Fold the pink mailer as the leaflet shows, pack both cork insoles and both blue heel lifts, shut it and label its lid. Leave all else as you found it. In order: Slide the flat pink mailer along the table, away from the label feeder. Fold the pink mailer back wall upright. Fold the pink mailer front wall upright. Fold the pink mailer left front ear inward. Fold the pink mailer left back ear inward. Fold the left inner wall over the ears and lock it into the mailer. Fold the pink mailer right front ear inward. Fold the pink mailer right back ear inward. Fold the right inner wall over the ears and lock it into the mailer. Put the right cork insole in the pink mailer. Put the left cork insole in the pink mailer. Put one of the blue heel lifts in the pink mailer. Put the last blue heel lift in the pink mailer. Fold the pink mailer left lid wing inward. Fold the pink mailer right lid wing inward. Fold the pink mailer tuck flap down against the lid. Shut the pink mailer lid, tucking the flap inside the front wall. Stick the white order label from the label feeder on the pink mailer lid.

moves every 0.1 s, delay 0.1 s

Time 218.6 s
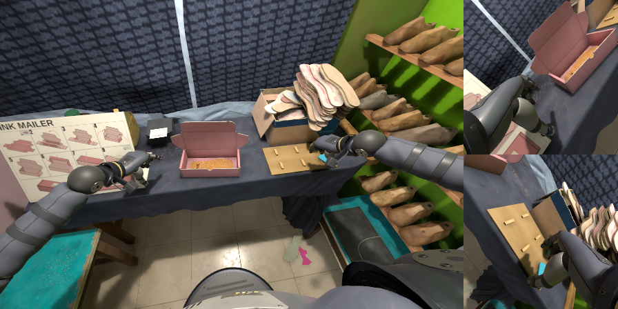C550 R592633360522597512450500586049t515503624i515590626m507544575r490540566l478539560e634561269 L427631344510596525469527409061t515505624i515401626m506456575r490460566l479461559e377598239 E490550

R534511517502492496500
R529511516502493497500
R521509512502494498500
R513506508502496498500
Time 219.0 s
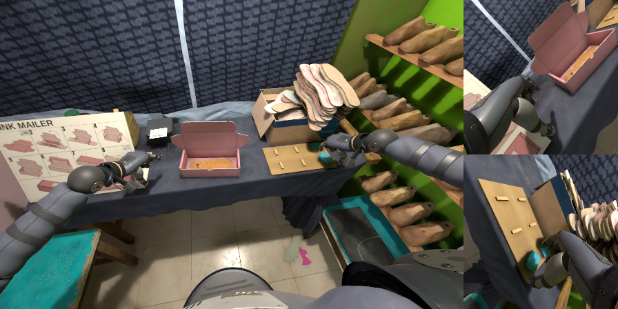C550 R605637366524596517441500581049t515503624i515590626m507544575r490540566l478539560e633563269 L427631344509596525469527409061t515505624i515401626m506456575r490460566l479461559e377598239 E490550

R506502504
R502500501
hold
hold
R499507503500499500500
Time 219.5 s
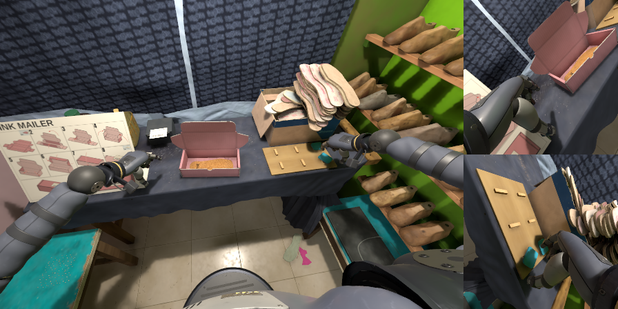C550 R606638367525595519440500580049t515503624i515590626m507544575r490540566l478539560e633564270 L427631344509596525469527409061t515505624i515401626m506456575r490460566l479461559e377598239 E490550

R499514508
R498518511
R498519511
R499516508
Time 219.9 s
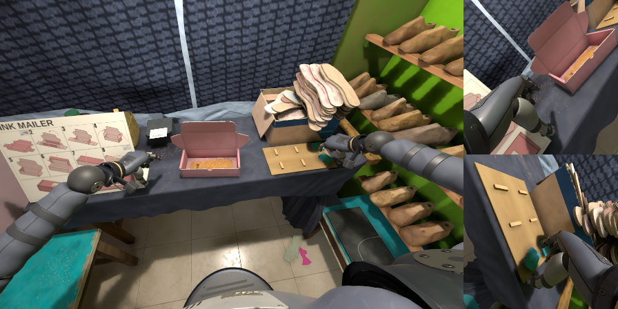C550 R606644371524595519439500579049t515503624i515590626m507544575r490540566l478539560e630571273 L427631344509596525469527409061t515505624i515401626m506456575r490460566l479461559e377598239 E490550

R499512504
R500508501
R500506500
R500503500
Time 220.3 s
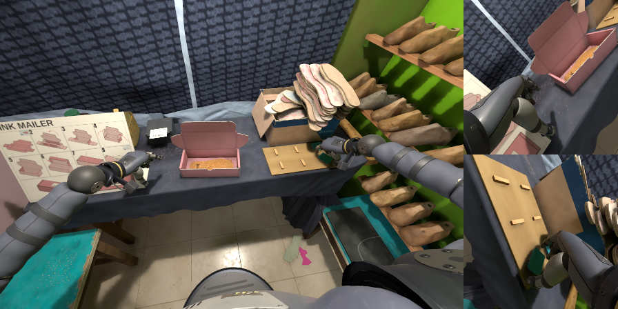C550 R606649373525595519439500579049t515503624i515590626m507544575r490540566l478539560e629574274 L427631344509596525469527409061t515505624i515401626m506456575r490460566l479461559e377598239 E490550

hold
R500500500
hold
Rt500505500i500497500
Rt500512500i500490500
Rt500512500i500490500
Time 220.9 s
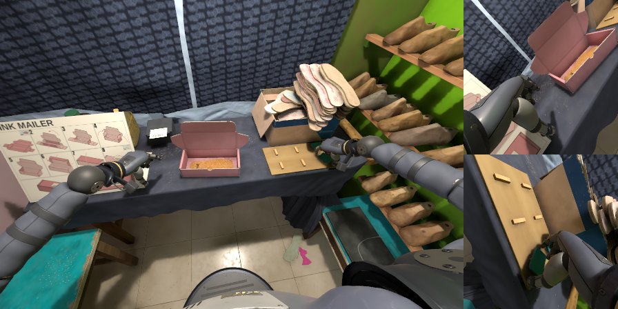C550 R605649373525595519439500579048t515504624i515590626m507544575r490540566l478539560e629574274 L427631344509596525469527409061t515505624i515401626m506456575r490460566l479461559e377598239 E490550

Rt500511500i500490500
Rt500499500i500500499
Rt500503500i500496500m500500498r500500499l500500499
Rt500507499i500492499m500500497r500500497l501500497
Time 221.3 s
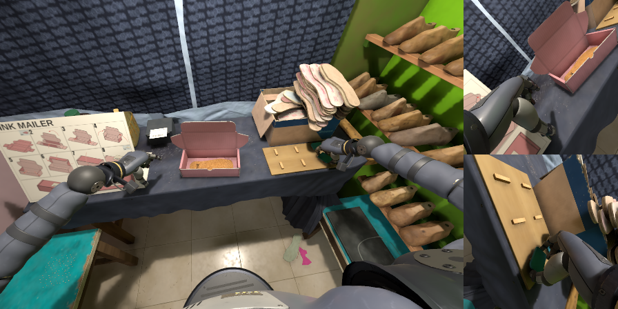C550 R605649373525595519439500579033t515514624i515581625m507544575r490540566l478539560e629574274 L427631344509596525469527409061t515505624i515401626m506456575r490460566l479461559e377598239 E490550

Rt500509499
Rt501509499i501491499m500500497r500500497
Rt501509499i501491499m500500497r500500497l501501497
Rm500500497
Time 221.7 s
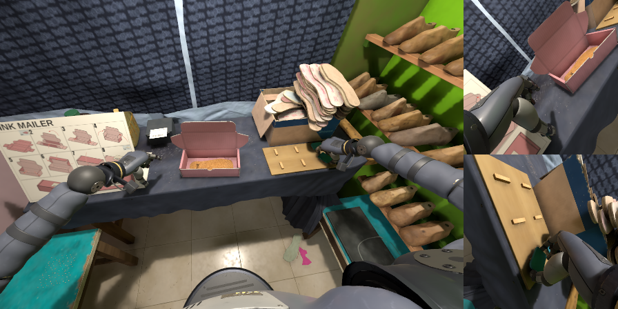C550 R605649373525595519439500579030t515516624i515578625m507544570r490540562l479539556e629574274 L427631344509596525469527409061t515505624i515401626m506456575r490460566l479461559e377598239 E490550

Rt500509499m500500497r500500497
Rm500500497r500500497l500500498
hold
Rm500500497r500501497l500500498
hold
R500499500m500500497l500501498
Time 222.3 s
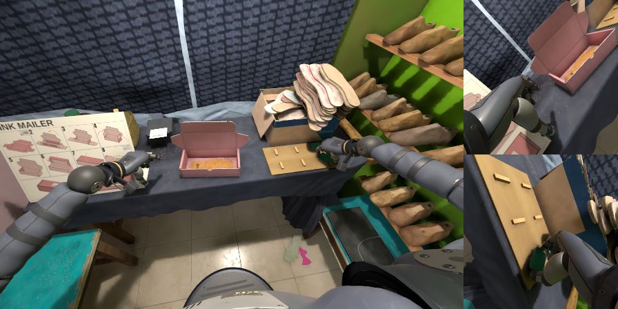C550 R605649373525595519439500579030t515516624i515578625m507544566r490540558l479540553e629574274 L427631344509596525469527409061t515505624i515401626m506456575r490460566l479461559e377598239 E490550

R500495499
R500489498m500501498r499501499
R497481494
R494476490
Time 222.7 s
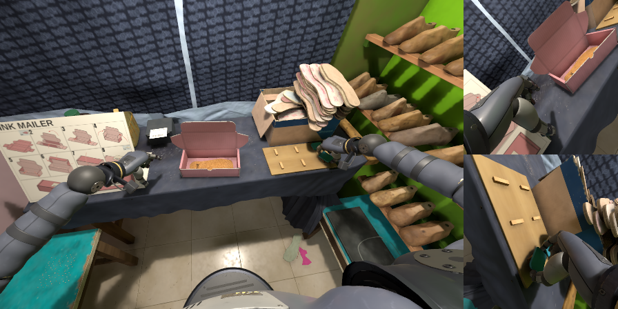C550 R605645371525595519439500579031t515516624i515578625m507545563r490541557l479541551e630571273 L427631344509596525469527409061t515505624i515401626m506456575r490460566l479461559e377598239 E490550

R492475488r500502499l500501500
R492479489
R496488494
R499496498
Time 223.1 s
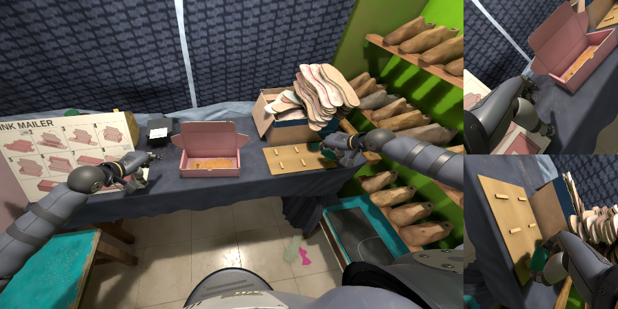C550 R602636368525595519439500579031t515516624i515578625m507545563r490543556l478542551e633564270 L427631344509596525469527409061t515505624i515401626m506456575r490460566l479461559e377598239 E490550

hold
hold
R491499498499502500500
R481498495499503501500
R468497492499504501500
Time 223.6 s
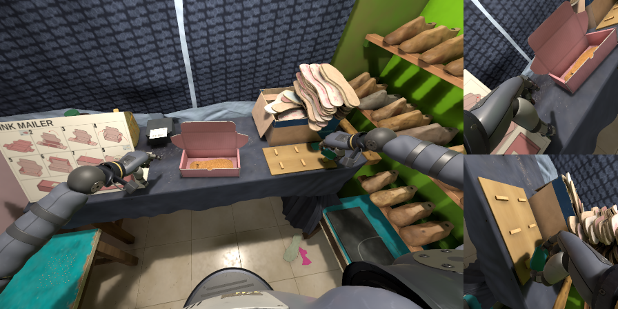C550 R600636367525595518440501580031t515516624i515578625m507545563r490543556l478542551e632565270 L427631344509596525469527409061t515505624i515401626m506456575r490460566l479461559e377598239 E490550

R458496489499506501500
R451496489499507502500
R450496491499507502500e490521513
R451495493499508502500
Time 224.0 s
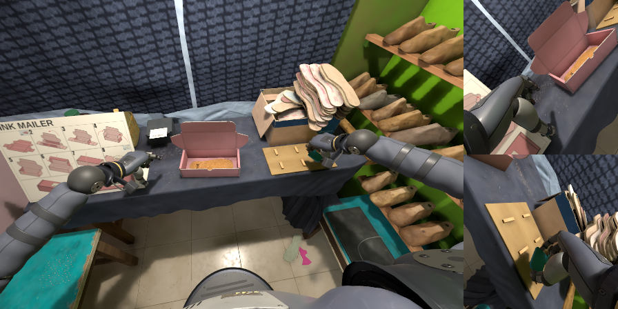C550 R581635362524596514447500585031t515516624i515578625m507545563r490543556l478542551e630572274 L427631344509596525469527409061t515505624i515401626m506456575r490460566l479461559e377598239 E490550

R451495495499508503500
R449495495498509503500
R448494496498509503500
R446495496499510503500
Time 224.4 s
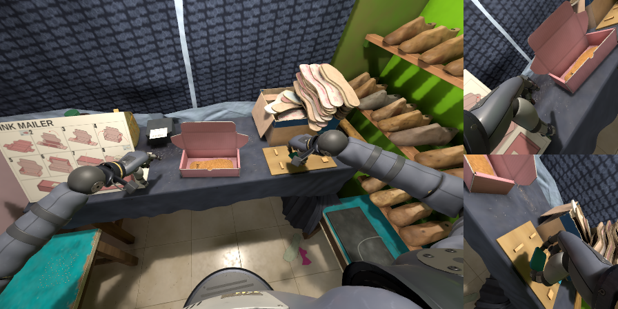C550 R563633360522597510457500590031t515516624i515578625m507545563r490543556l478542551e623582280 L427631344509596525469527409061t515505624i515401626m506456575r490460566l479461559e377598239 E490550

R445495497499510503500
R444495497499510503500
R444496497499510502500
R444497497499510502500e449520527
